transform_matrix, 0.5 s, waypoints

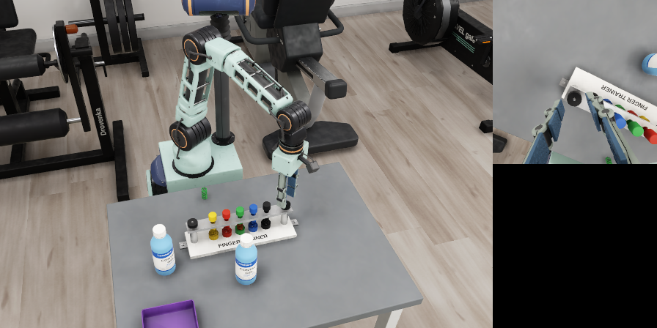R 408 213 1028, 0 0 -100, 66 -75 0, 43. Base. Camera 1325 -162 2034, -72 20 -67, 26 97 1
matrix: 0.748 0.663 0.002 0.408 0.663 -0.748 0.000 0.213 0.001 0.002 -1.000 1.028; gripper: 0.043
base: 0.000 0.000 0.000

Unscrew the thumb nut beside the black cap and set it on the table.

matrix: 0.748 0.663 0.003 0.409 0.663 -0.748 0.000 0.213 0.002 0.002 -1.000 1.007
